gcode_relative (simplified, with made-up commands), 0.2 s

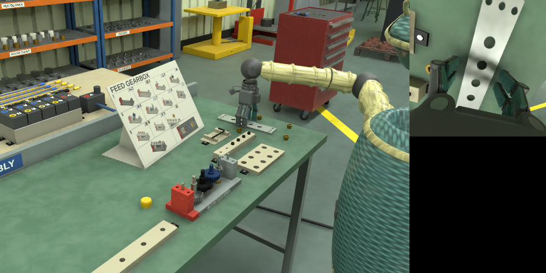R 574 -604 841, 0 0 -100, -25 -97 0, 82. Base. Camera 305 977 1527, 25 -87 -44, -95 -29 4

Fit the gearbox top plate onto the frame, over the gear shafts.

G91 G1 X-0.2 Y0.4 Z-1.9
